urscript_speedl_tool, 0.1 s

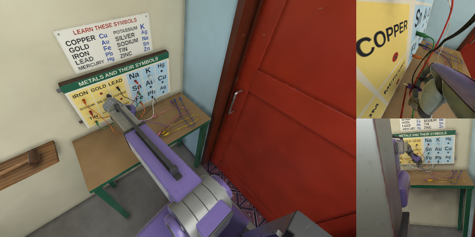R -328 759 720, -35 90 25, 83 17 54, 0, tips 18 37 104, 19 58 104, 7 33 72, -8 29 65, -18 31 58. Base. Camera 855, 0 74 67, 100 0 0

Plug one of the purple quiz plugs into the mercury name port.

speedl(in_tool([0.031, -0.004, 0.019, -0.02, 0.07, 0.07]), a=5)
rq_move(255)
set_thumb([-0.007, 0.019, -0.015])
set_index([0.002, -0.016, -0.009])
set_middle([0.000, 0.000, 0.000])
set_ring([0.000, 0.000, 0.000])
set_little([0.000, 0.000, 0.000])
set_base([0.000, 0.000, 0.00])
